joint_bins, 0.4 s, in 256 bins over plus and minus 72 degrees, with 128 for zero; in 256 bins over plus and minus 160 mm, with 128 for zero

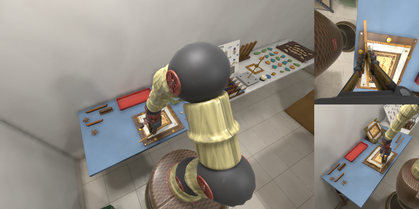R joints 4 -8 43 123 3 22 78, 362 -17 89, 1 2 -100, 100 9 1, 8. Torso joints 267. Base. Camera 37 154 899, 50 -30 -81, -52 -86 0

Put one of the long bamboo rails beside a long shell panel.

142 129 131 129 127 124 131 0 128 128 128 128
